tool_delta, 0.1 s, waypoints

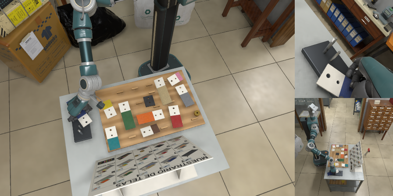R -293 932 340, -2 100 0, -78 -1 -62, 28, tips 16 18 107, 16 77 108, 6 44 73, -10 40 64, -22 39 58. Base. Camera 946, 3 90 43, 100 -3 0

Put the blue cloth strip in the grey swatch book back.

R500501485500500500485t500506499i501495498m500500496r500500496l501500499 B500500500
